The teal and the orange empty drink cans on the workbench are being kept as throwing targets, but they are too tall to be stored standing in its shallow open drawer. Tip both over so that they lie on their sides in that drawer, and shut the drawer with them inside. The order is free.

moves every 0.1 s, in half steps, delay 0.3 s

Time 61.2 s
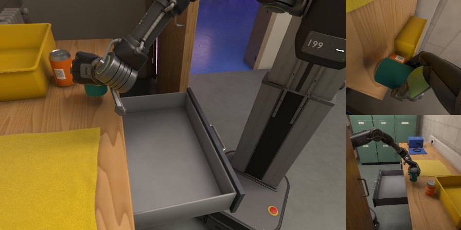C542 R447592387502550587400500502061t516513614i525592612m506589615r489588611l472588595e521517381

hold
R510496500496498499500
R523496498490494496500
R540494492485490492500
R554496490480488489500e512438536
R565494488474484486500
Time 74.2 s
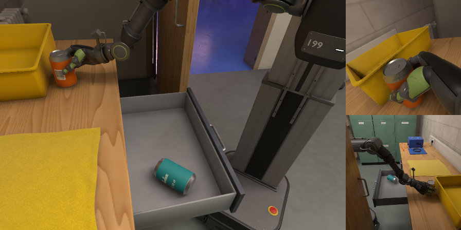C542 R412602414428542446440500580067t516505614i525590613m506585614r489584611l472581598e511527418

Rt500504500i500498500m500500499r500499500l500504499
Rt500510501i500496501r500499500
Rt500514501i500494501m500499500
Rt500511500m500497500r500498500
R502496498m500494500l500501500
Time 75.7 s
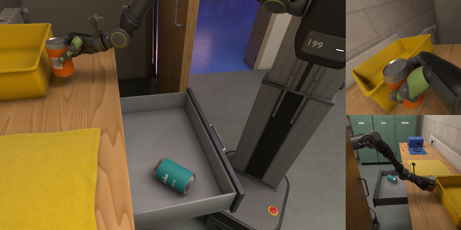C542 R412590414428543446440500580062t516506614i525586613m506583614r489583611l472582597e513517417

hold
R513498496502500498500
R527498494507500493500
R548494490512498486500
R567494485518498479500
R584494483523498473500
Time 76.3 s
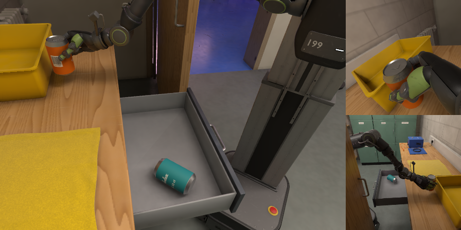C542 R415589413429547447440500580062t516506614i525586613m506583614r489583611l472582597e514514415

R590494482527498470500
R592494484527498470500
R594496483525498470500
R594496481525496468500
R594498481527496468500
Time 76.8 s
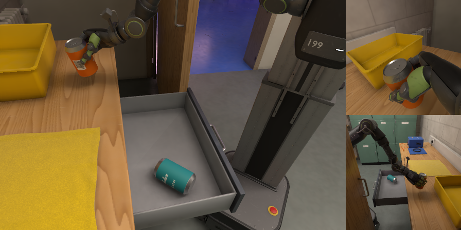C542 R434589410442569457439498579062t516506614i525586613m506583614r489583611l472582597e523499401

R592502480527496468500
R588508480527498468500
R582516479525498468500
R579528476525498468500
R571542475527496468500
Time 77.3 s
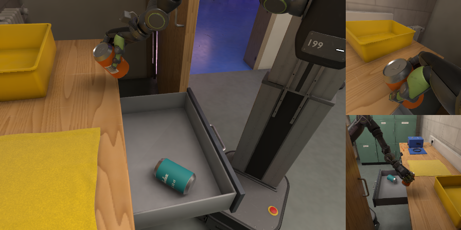C542 R457590406464589474436497577062t516506614i525586613m506583614r489583611l472582597e538492382

R565556474527496468500
R557564475525498468500
R553570474525498468500
R551576474527498468500e516574454
R551580476527496470500e510576463
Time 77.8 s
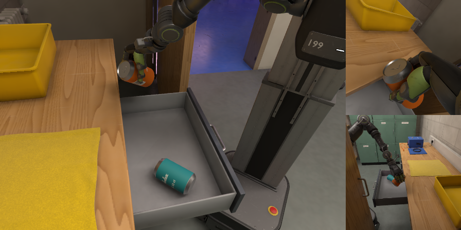C542 R475601401490599495434497575062t516506614i525586613m506583614r489583611l472582597e550503363

R549582475525496470500e507578471
R544582477525498470500e506580477
R540588480523498471500e496584485
R533590483522498475500e485584495
R522586489515498480500
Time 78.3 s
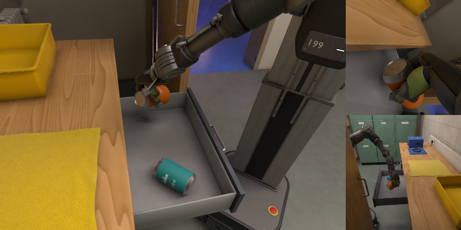C542 R488623395519596520432499573062t516506614i525586613m506583614r489583611l472582597e553523354

R513578492510498487500
R509564497
R504546499502500498500
R502526500
R502512500t500507500i500499500m500497500
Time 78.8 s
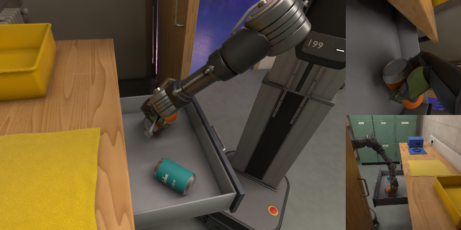C542 R492643393531590530431499572062t516506614i525586613m506583614r489583611l472582597e549541354

R502504500t500502500m500499500r500499500
Rt500499500i500501500m500501500r500501500
Rt500499500i500502500m500502500r500502500l500501500
Rt500499500i500503499m500503500r500503500l500502499
Rt500499500i500503499m500503500r500503500l500503499
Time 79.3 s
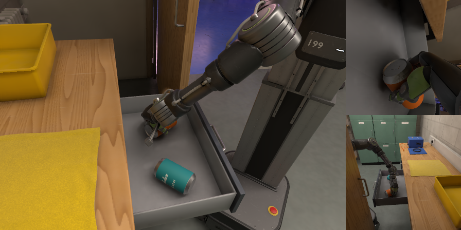C542 R492646393531590530431499572065t516504613i525586613m506584614r489583611l472582597e548545355

Rt500496500i500507498m500506500r500507500l500506498
Ri500510498m500510500r500511500l499511496
Rr500509500
Rt500501500i500505499
Rt500503500l500503499
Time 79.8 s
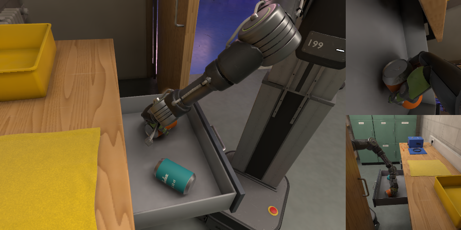C542 R492646393531590530431499572073t516501613i525590612m506590614r489591612l472587596e548545355

Rt500504500
Rt500503500
Rt500502500
hold
hold
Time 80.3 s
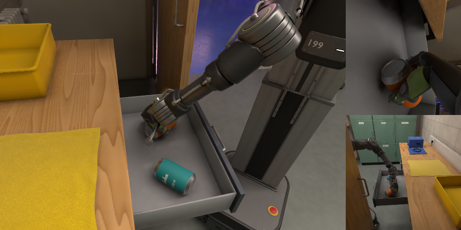C542 R492646393531590530431499572076t516504613i525595611m506596614r489596611l472593593e548545355

hold
Re491492503
Re476478508
Re463470514
Re461468518
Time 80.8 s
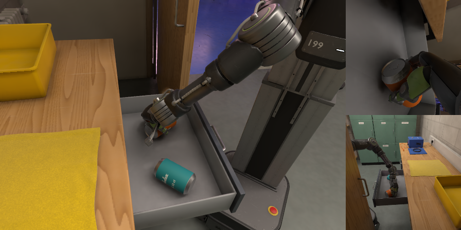C542 R492646393531590530431499572075t516504613i525595611m506596614r489596611l472593594e548544355

Re460474520
Re460472524
Re457476528
Re457478529
hold
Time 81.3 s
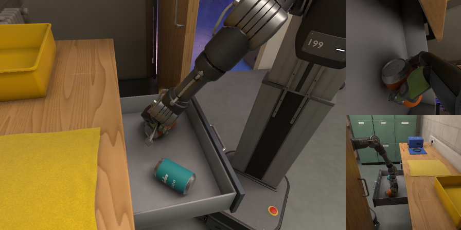C542 R492646393531590531431499572075t516504613i525595611m506596614r489596611l472592594e538538359

hold
R502490500t500495500i500504499m500505500r500504499l499504498
R502480500500498500500t500494500i500505498m500507500r500505499l499505497e457462544
R502464498500496500500r500505499
R505452497498494502500
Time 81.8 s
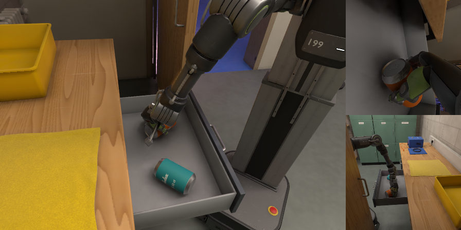C542 R492645393531590531431499572079t516502613i525597611m506598614r489598611l471594593e533534363

R517438493500490500500t500499500
R531428483502484500500
R547422475504476501500
R559422471504472501500e568422481
R572426465504468501500e579424484
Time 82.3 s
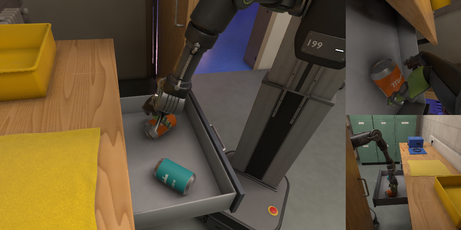C542 R496631391527590533424499565084t516498613i525597611m506602614r488602610l471595592e532519367

R579434460504466499500e578430494
R588446457504464499500e582444497
R592462456504464499500e568456503
R599478453504464501500e546470505
R603490450504464501500e519484507
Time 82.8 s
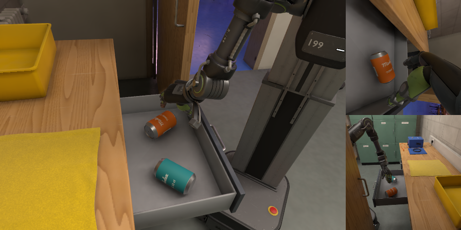C542 R514615381516589542409497540084t516498613i525597611m506602614r488602610l471595592e552501363

R606498446504464499500e510496500
R606502446504464499500e507506493
R606506446504466499500e506518485
R606510448502466498500e498532477
R601522451502464498500e491550468
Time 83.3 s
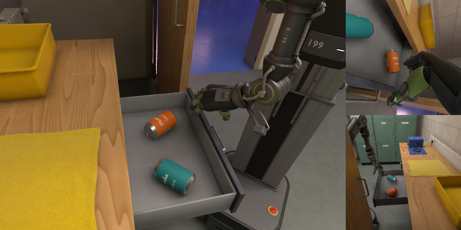C542 R539613369500588548401495510084t516498613i525597611m506602614r488602610l471596592e560497363

R594538454502464498500e490574460
R584558459502466498500e495596457
R575572461502466498500e498610459
R558584467502468498500e501618468
R541590472502470500500e497618479
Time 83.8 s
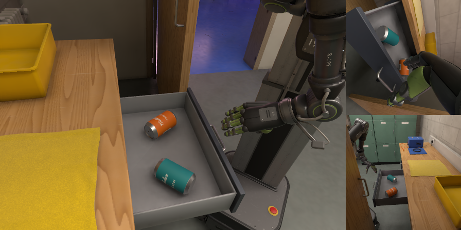C542 R561622358485586549402495479084t516498613i525598611m506602614r488602610l471596592e559512355

R519588481500474500500
R502578488500478500500e483590503
R493558493500486498500e470578511
R488538498500492500500e468552513
R490520498e485526508
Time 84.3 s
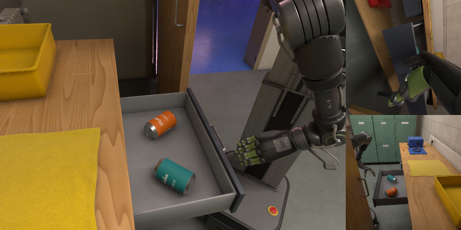C542 R568640352474585546409496458084t516498613i525598610m506602614r488602610l471596592e560538351

hold
hold
hold
R496500499
R488500498
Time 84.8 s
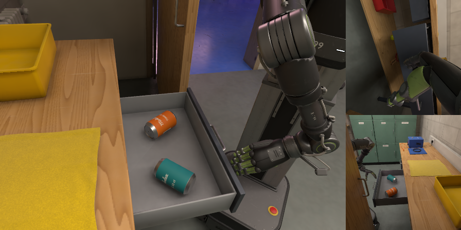C542 R566645351473585545411496455084t516498613i525598610m506602614r488602610l471596592e556545352

R473500494
R459500489498500502500
R442502485495502503500
R426502480491504507500
R413504476486504512500r500503499
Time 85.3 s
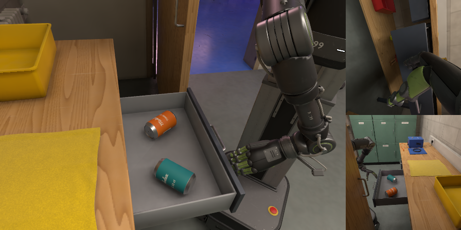C542 R561646350473585544411495455084t516498613i525598610m506602614r488602610l471596592e554544353

R407506475481506515500e478502509
R405508475479506517500r500503499e478510511
R403508472477508519500r500503499e482512509
R405508473477506519500e484516510
R405508473477506519500
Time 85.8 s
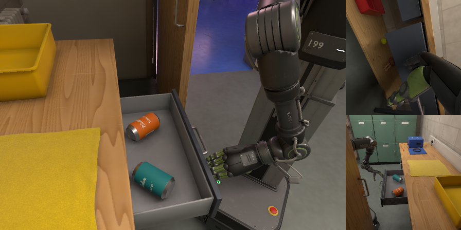C542 R540647344466587535410481460084t516498613i525598610m506602614r489601610l471596591e548543355

R407508473479506519500
R405508473479506519500m501501500r499500500
R405506473479506517500r500499500
R407504473482506513500
R409504473486504510500
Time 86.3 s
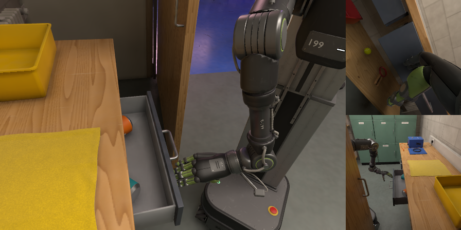C542 R516650337454586521413460471084t516498613i525598610m506601615r489603609l471597591e544548357

R415502476491502509500m500502499
R428500480
R444498485e483516516
R461498490498500502500
R475498494
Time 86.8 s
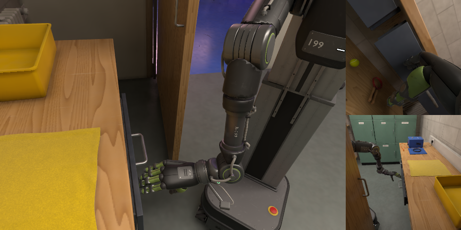C542 R492651330447584514416450478084t516498613i525598610m507602614r489602610l471597591e542554361

R486498496
R492498497m500499500
R496498499
Rm500501500
Rm500502500
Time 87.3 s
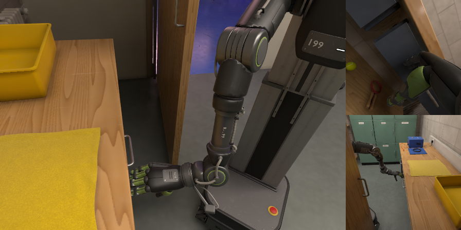C542 R487651329447584513416450479084t516498613i525598610m506601614r489602610l471597591e540556363

Ri500503499m500503500
hold
R508498501m500504500
R521494505i500503499
R549490512
R580484519i501500500m500500499
R599482524i500499500m500499500
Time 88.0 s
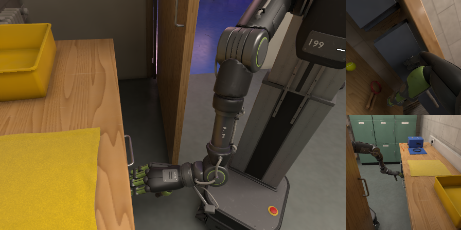C542 R488650329446583513416450479084t516498613i525601609m507603615r489602610l471597591e540555362

R607480527
R595484525m500499500
R570488517
R543492511e505498497
Re500500500
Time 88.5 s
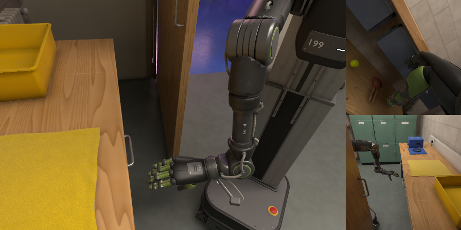C542 R510647335447584513416450479084t516498613i525600609m506603614r489602610l471597591e545548357

hold
hold
R502500500
hold
hold
